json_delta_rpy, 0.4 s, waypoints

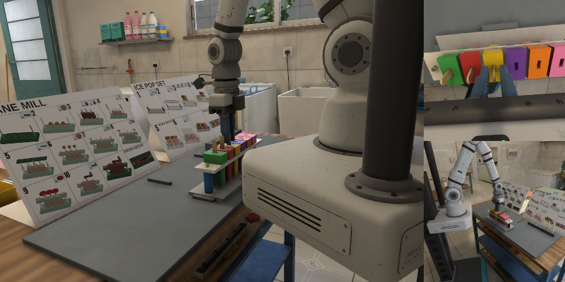R 403 62 953, 0 -1 -100, 47 -88 0, 17. Base. Camera -287 516 1171, 83 -49 -26, -52 -86 -5

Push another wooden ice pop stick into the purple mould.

{"arm": {"position": {"x": 11.2, "y": -7.4, "z": 38.6}}}
